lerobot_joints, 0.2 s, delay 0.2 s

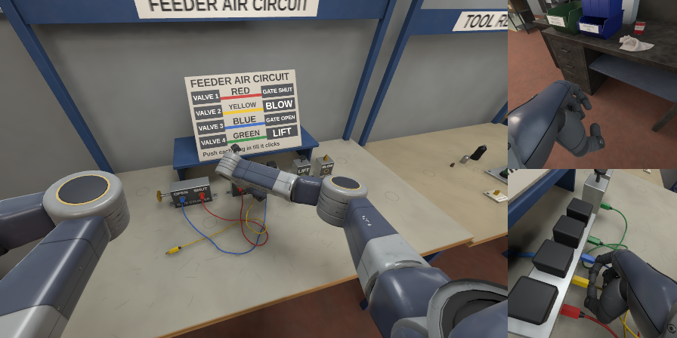R joints 11 75 -85 52 44 -94 144, 648 -158 35, 33 13 -93, -8 -98 -16, 0, tips 18 39 106, 23 54 108, 6 45 62, -10 43 56, -22 42 51. L joints -4 92 78 102 74 56 -121, 293 618 241, 28 41 -87, 82 -57 0, 15, tips 17 -26 106, 17 -68 107, 7 -44 74, -10 -41 66, -21 -39 59. Torso joints 589. Base. Camera 117 -22 602, 75 -20 -63, -25 -97 0
{"right_j1.pos": 10.8, "right_j2.pos": 74.7, "right_j3.pos": -85.3, "right_j4.pos": 52.3, "right_j5.pos": 44.0, "right_j6.pos": -94.3, "right_j7.pos": 144.2, "right_grip.pos": 0, "right_thumb_x.pos": 17.8, "right_thumb_y.pos": 38.6, "right_thumb_z.pos": 105.5, "right_index_x.pos": 22.8, "right_index_y.pos": 53.7, "right_index_z.pos": 108.2, "right_middle_x.pos": 6.3, "right_middle_y.pos": 45.0, "right_middle_z.pos": 62.4, "right_ring_x.pos": -10.0, "right_ring_y.pos": 42.7, "right_ring_z.pos": 56.0, "right_little_x.pos": -21.7, "right_little_y.pos": 41.6, "right_little_z.pos": 50.8, "left_j1.pos": -4.0, "left_j2.pos": 92.1, "left_j3.pos": 78.0, "left_j4.pos": 101.6, "left_j5.pos": 74.2, "left_j6.pos": 56.4, "left_j7.pos": -120.7, "left_grip.pos": 15, "left_thumb_x.pos": 17.5, "left_thumb_y.pos": -26.0, "left_thumb_z.pos": 106.1, "left_index_x.pos": 17.2, "left_index_y.pos": -67.9, "left_index_z.pos": 107.4, "left_middle_x.pos": 6.6, "left_middle_y.pos": -43.6, "left_middle_z.pos": 73.8, "left_ring_x.pos": -10.1, "left_ring_y.pos": -40.5, "left_ring_z.pos": 66.0, "left_little_x.pos": -21.3, "left_little_y.pos": -38.9, "left_little_z.pos": 59.2, "t1.pos": 589.3, "forward.pos": 0.0, "left.pos": 0.0, "turn_left.pos": 0.0}

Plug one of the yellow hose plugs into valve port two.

{"right_j1.pos": 8.6, "right_j2.pos": 75.2, "right_j3.pos": -84.7, "right_j4.pos": 47.8, "right_j5.pos": 44.0, "right_j6.pos": -92.3, "right_j7.pos": 141.8, "right_grip.pos": 0, "right_thumb_x.pos": 18.7, "right_thumb_y.pos": 48.4, "right_thumb_z.pos": 100.2, "right_index_x.pos": 20.7, "right_index_y.pos": 43.8, "right_index_z.pos": 102.4, "right_middle_x.pos": 6.3, "right_middle_y.pos": 44.2, "right_middle_z.pos": 63.1, "right_ring_x.pos": -10.2, "right_ring_y.pos": 42.5, "right_ring_z.pos": 55.9, "right_little_x.pos": -20.9, "right_little_y.pos": 40.7, "right_little_z.pos": 51.6, "left_j1.pos": -3.9, "left_j2.pos": 91.9, "left_j3.pos": 78.1, "left_j4.pos": 101.4, "left_j5.pos": 74.1, "left_j6.pos": 56.4, "left_j7.pos": -120.4, "left_grip.pos": 16, "left_thumb_x.pos": 17.3, "left_thumb_y.pos": -25.2, "left_thumb_z.pos": 106.8, "left_index_x.pos": 17.3, "left_index_y.pos": -67.2, "left_index_z.pos": 107.4, "left_middle_x.pos": 6.6, "left_middle_y.pos": -43.2, "left_middle_z.pos": 73.9, "left_ring_x.pos": -10.2, "left_ring_y.pos": -40.6, "left_ring_z.pos": 65.8, "left_little_x.pos": -21.0, "left_little_y.pos": -38.9, "left_little_z.pos": 59.2, "t1.pos": 589.3, "forward.pos": -0.6, "left.pos": -0.1, "turn_left.pos": -0.1}
